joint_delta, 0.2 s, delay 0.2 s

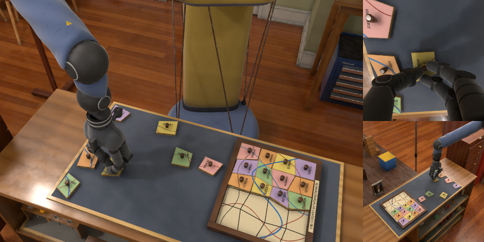R joints 100 50 -120 100 -67 2 77, 753 -384 838, 0 0 -100, 47 88 0, 0, tips 0 -12 176, 15 14 178, -15 4 176. Torso joints 712. Base. Camera 1330 -193 1646, -68 1 -74, 1 100 0

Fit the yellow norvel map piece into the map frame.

R524499497510488514474500t500508496i500492498m500499500
